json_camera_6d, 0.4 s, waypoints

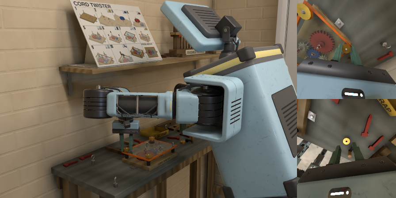R 173 165 1517, 1 98 21, -10 -20 97, 36. L -95 213 1304, 1 98 20, -99 -1 10, 26. Base. Camera 540, -1 -98 -21
{"right": {"position": [0.173, 0.165, 1.517], "rotation": [-0.995, 0.034, -0.097, -0.102, -0.205, 0.973], "gripper": 0.036}, "left": {"position": [-0.095, 0.213, 1.304], "rotation": [-0.105, 0.204, -0.973, -0.994, -0.014, 0.105], "gripper": 0.026}, "base": [0.000, 0.000, 0.000]}

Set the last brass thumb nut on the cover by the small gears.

{"right": {"position": [0.173, 0.164, 1.517], "rotation": [-0.995, 0.033, -0.097, -0.102, -0.205, 0.973], "gripper": 0.036}, "left": {"position": [-0.095, 0.213, 1.304], "rotation": [-0.112, 0.204, -0.973, -0.994, -0.016, 0.111], "gripper": 0.039}, "base": [0.000, 0.000, 0.000]}
